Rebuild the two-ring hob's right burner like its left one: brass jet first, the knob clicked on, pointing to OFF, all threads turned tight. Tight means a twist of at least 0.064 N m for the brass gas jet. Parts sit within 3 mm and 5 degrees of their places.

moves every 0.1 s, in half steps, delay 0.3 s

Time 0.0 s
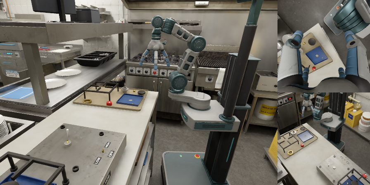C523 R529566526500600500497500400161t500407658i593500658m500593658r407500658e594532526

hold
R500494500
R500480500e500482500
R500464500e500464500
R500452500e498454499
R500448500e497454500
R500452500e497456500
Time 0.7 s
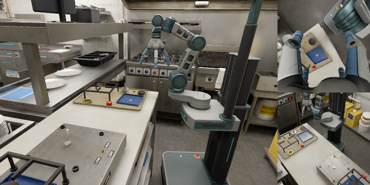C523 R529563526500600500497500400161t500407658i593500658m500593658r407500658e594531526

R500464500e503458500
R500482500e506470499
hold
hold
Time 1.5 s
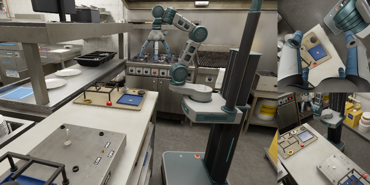C523 R529552526500600500497500400161t500407658i593500658m500593658r407500658e594517526

B500500508
B500500516
B500500524
B500500531
B500500536
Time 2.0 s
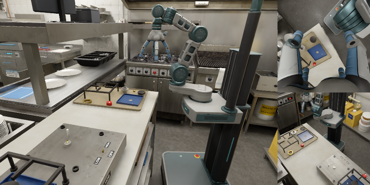C523 R528552525500600500498500400161t500407658i593500658m500593658r407500658e594517526

B500500542
B500500548
B500500554
R501500498 B500500559
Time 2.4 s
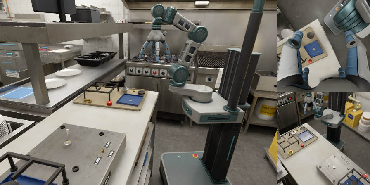C523 R527552515500600500508500400161t500407658i593500658m500593658r407500658e592517523

B500500564
B500500568
B500500572
B500500576
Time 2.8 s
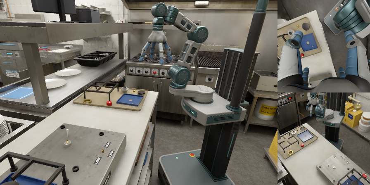C523 R528552499500600500525500403161t500407658i593500658m500593658r407500658e591517518

B500500579
B500500581
B500500583
B500500584
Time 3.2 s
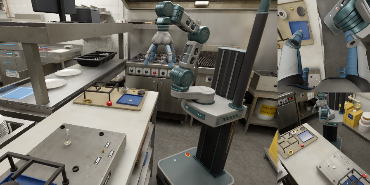C523 R532552478500600500546500411161t500407658i593500658m500593658r407500658e590517510

R501498498 B500500585
B500500584
R500500500 B500500584
B500500582
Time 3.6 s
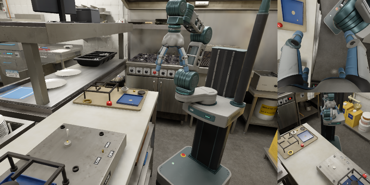C523 R543552456500600500566500425161t500407658i593500658m500593658r407500658e590517502

B500500581
B500500578
B500500575
B500500571
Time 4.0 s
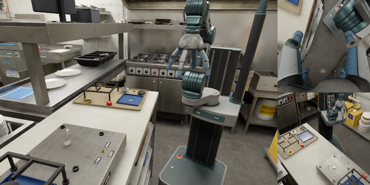C523 R559552437500600500583500444161t500407658i593500658m500593658r407500658e593517494

B500500567
B500500562
B500500557
B500500552
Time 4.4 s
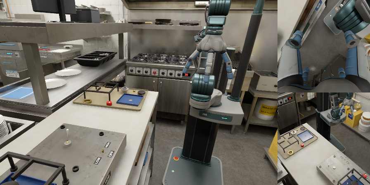C523 R575552426500600500592500462161t500407658i593500658m500593658r407500658e598517487

B500500546
B500500540
B500500534
R497500500 B500500527
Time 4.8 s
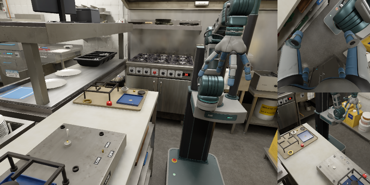C523 R590552419500600500598500479161t500407658i593500658m500593658r407500658e602517483

B500500520
B500500513
B500500506
B505500501
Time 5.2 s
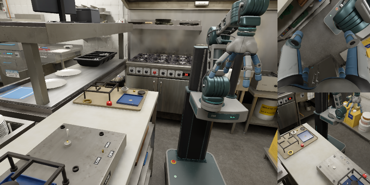C523 R601552415500600500600500490161t500407658i593500658m500593658r407500658e605517481

B515500499
B529500499
B541500500
B551500500
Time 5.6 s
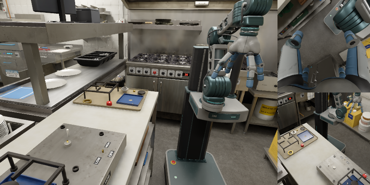C523 R602552415500600500600500492161t500407658i593500658m500593658r407500658e606517480

B557500500
B560500500
B560500500
B557500500
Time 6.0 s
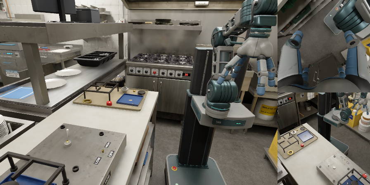C523 R601552398500600500600500492161t500407658i593500658m500593658r407500658e604517463

B550500500
B540500500
B528500500
B514500500
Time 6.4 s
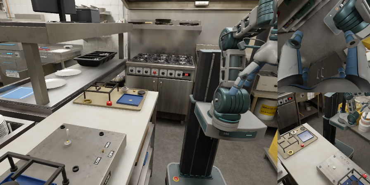C523 R599552369500600500600500492161t500407658i593500658m500593658r407500658e602517437

hold
hold
hold
hold
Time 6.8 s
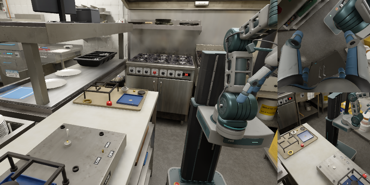C523 R598552358500600500600500492161t500407658i593500658m500593658r407500658e601517424

hold
B501500496
B502500490
B503500482
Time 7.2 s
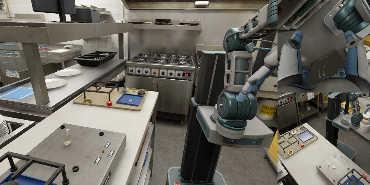C523 R598552359500600500600500492161t500407658i593500658m500593658r407500658e601517424

B504500476
B506500470
B507500464
R498500499 B508500457
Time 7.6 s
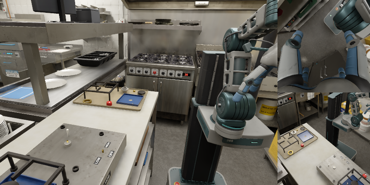C523 R594552359500600500599500488161t500407658i593500658m500593658r407500658e600517424

B509500452
B510499447
B511499442
R499500502 B511499437
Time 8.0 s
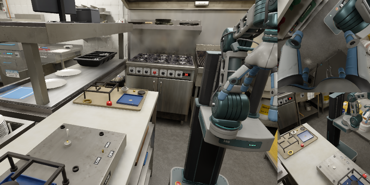C523 R583552359500600500597500477161t500407658i593500658m500593658r407500658e597517423

B512499433
B513499429
B514499426
B515499423
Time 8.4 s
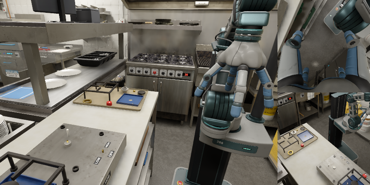C523 R566552363500600500591500460161t500407658i593500658m500593658r407500658e591517423

B515499421
B515499419
B516499417
B516499416
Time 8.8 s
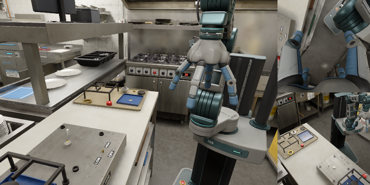C523 R545552371500600500580500440161t500407658i593500658m500593658r407500658e584517424

B516498415
B516498415
R499500502 B515498417
B515498419
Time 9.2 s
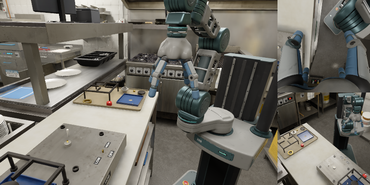C523 R525552386500600500562500422161t500407658i593500658m500593658r407500658e576517427

B515498421
B515498423
B514499426
B513499429
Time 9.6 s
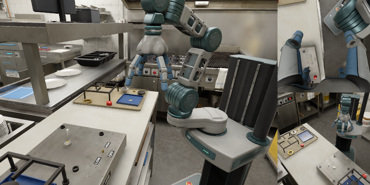C523 R510552405500600500540500408161t500407658i593500658m500593658r407500658e570517432

B513499432
B512499436
B511499441
B510499445
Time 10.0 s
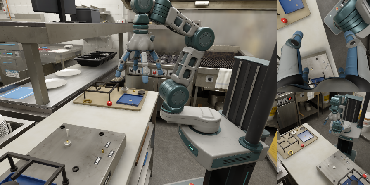C523 R501552425500600500519500402161t500407658i593500658m500593658r407500658e565517438

B509499450
B508499456
R501500498 B507499463
B506499468
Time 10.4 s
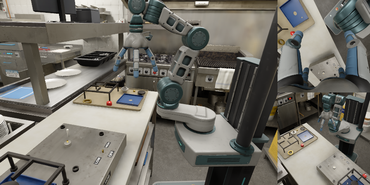C523 R497552442500600500501500400161t500407658i593500658m500593658r407500658e562517443

B504499474
B503499481
R501498498 B502499487
hold
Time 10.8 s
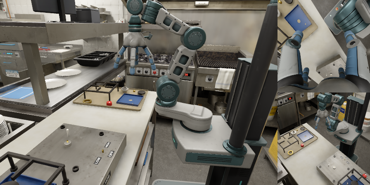C523 R496552452500600500490500401161t500407658i593500658m500593658r407500658e561517447

R498500499
hold
hold
B500500500
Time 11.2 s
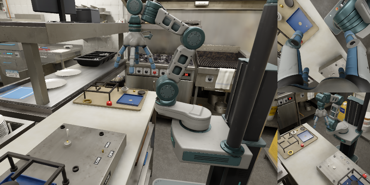C523 R496552455500600500487500401161t500407658i593500658m500593658r407500658e561517448

Ri503500499r497500499
Ri512500494r488500494
Ri519500490r481500490
Ri521500488r479500488
Ri518500488r482500488
Ri513500490r487500490
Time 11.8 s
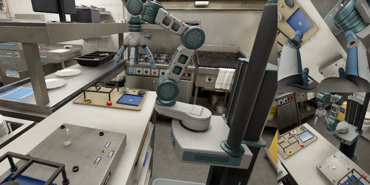C523 R496552455500600500487500401161t500407658i596500656m500593658r404500656e561517448

Ri508500493r492500493
Ri506500495r494500495
Rt500502500m500498500
R500504514500504500500t500512500m500488500
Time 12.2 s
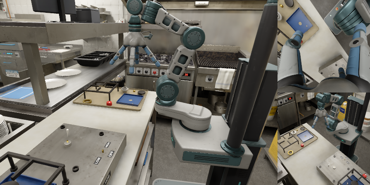C523 R496552455500600500487500401161t500407658i618500643m500593658r382500643e561517448

R501512537500508500500
R500518559500512500500t500511500m500489500
R499522570500516500500t500511499m500490499
R499526582500520500500t500511500m500489500
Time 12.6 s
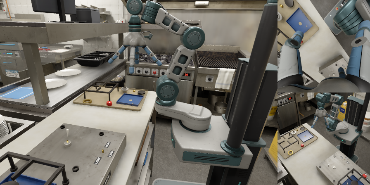C523 R496552456500600500486500401161t500410658i624500639m500590658r377500639e561517448

R499530595500522500500t500511500m500489500
R499532602502522501500t500512500m500489500
R501532603502522501500t500511500m500489500
R501532603503524500500t500511500m500489500
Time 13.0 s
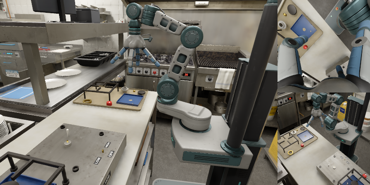C523 R495556470500600499475499403131t500426657i624500638m500576658r376500638e560516450

R500534605503524500500t500512500m500489500
R498534604502524501500t500512500m500489500
R498532604502524501500t500512500m500488500
R498530604502524501500t500512500m500488500
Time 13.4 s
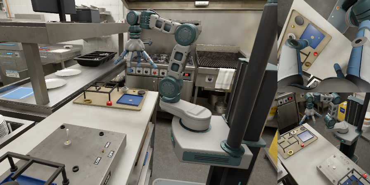C523 R495563491500600499459500409105t500439658i624500638m500563658r376500638e555514455

R498532604502524501500t500512500m500488500
R499534602502522501500t500513500m500487500
R499540599502522501500t500513500m500487500
R498550594502522501500t500513500m500487500
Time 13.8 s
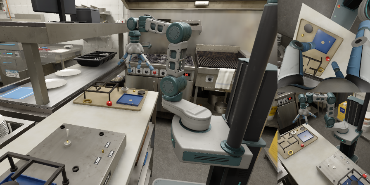C523 R495570513501600499444500417078t500454658i624500638m500550658r376500638e548513465

R497558584502520501500t500506500m500487500
R497568571502516501500t500506500m500488500
R497576557502512501500t500508497m500489496
R497584542503510500500t500502500m500498500
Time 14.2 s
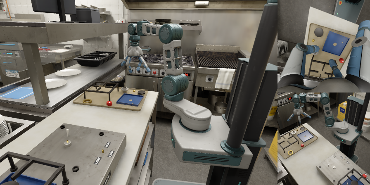C523 R495579534500600499432500427047t500470658i624500638m500536658r376500638e541515479

R498588530503508500500t500509496i499500501m500486494r501500501
R497588518t500498501i500500499m500502501r500500499
R499588509t500506497i499500501m500490496r501500501
R499574502502500501500t500496502i501500499m500505503r499500499
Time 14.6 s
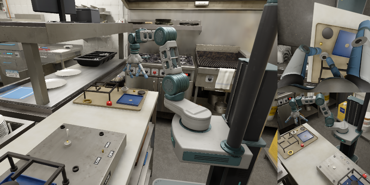C523 R495592546500600499425499433028t500477657i624500638m500524657r376500638e536519489

R498556499
R498532499
Rt500498501
R498502499
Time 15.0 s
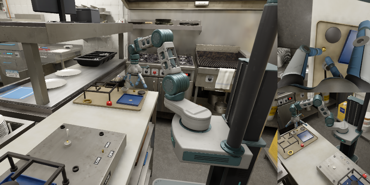C523 R495611549501600499424500435020t500480655i623500639m500519655r377500639e533522494

Rm500501500
R500500500
hold
hold
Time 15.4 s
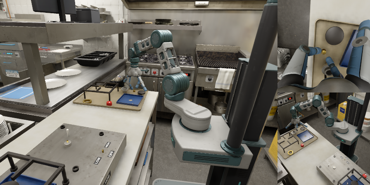C523 R495617549500600500424500435028t500476657i624500638m500523658r376500638e532523495

R500512500
R500526500500502500500
R500530500
R500522500
R500512497
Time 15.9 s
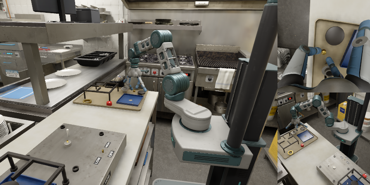C523 R495618549500600500424500436029t500476657i624500638m500524658r376500638e532523495

hold
hold
R500502500t500505500m500495500
hold
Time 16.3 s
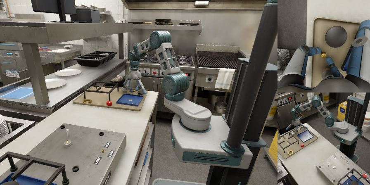C523 R495622549500600500423500436029t500476657i624500638m500524657r376500638e531524496

Rt500505500
Rt500505500m500495500
Rt500505500m500495500
Rt500505500
Rt500501499m500499499
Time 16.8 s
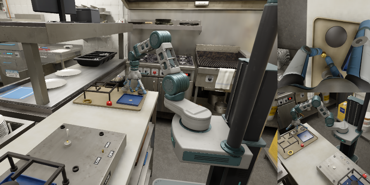C523 R495622549500600500423500436021t500480657i624500638m500520657r376500638e531524496

Rt500505497i498500502m500492496r502500502
Rt500509495i495500505m500485492r505500505
Rt500511494i493500506m500482490r507500506
R500496500i493500506r507500506
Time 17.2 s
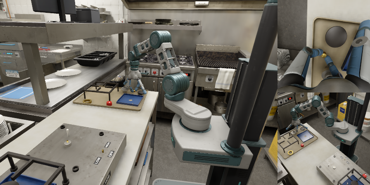C523 R495622549500600500423500436014t500484658i624500638m500517658r376500638e531524496

R500478497i493500506r507500506
R495454489500498500500i493500505r507500505
R489434468500494500500t500510495i493500505r507500505
R480428445500490500500
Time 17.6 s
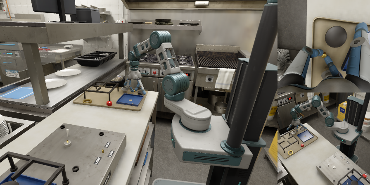C523 R495622549500600500423500436012t500485657i618500643m500516657r382500643e531524496

R472438422500486500500i493500505r507500505
R468454407500484500500
R465472400498484499500
R465482397498484499500i501500499r499500499
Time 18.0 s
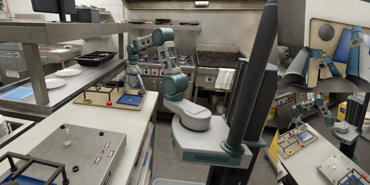C523 R492609541500600500426500432012t500485656i610500649m500516657r390500649e534520489

R463488396498482499500
R464490394500482500500
R464490394500482500500
R464490394498482499500i501500499r501500501
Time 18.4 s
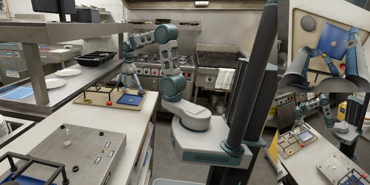C523 R484603520500600501435500424012t500485656i607500652m500516657r393500652e535515475

R463492396497484500500
R463492396497484500500
R463490396498482499500i497500502r499500499
R463490396498482499500i495500503
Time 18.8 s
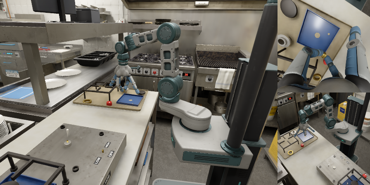C523 R478601500500600501444501417012t500485656i608500651m500516657r392500651e537514464

R463492396500482500500
R466490395500482500500i498500501
R464490394500482500500i499500501
R463490396497484500500i498500501
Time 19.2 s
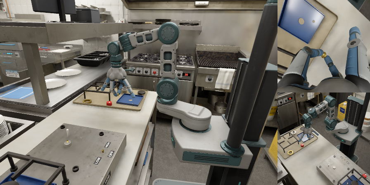C523 R469599476500600500456500410012t500485656i606500652m500516657r392500651e536513456

R463492396497484500500i499500500
R463490396499482502500i502500499
R464492394500482500500i500500499
R463492396500482500500i498500501
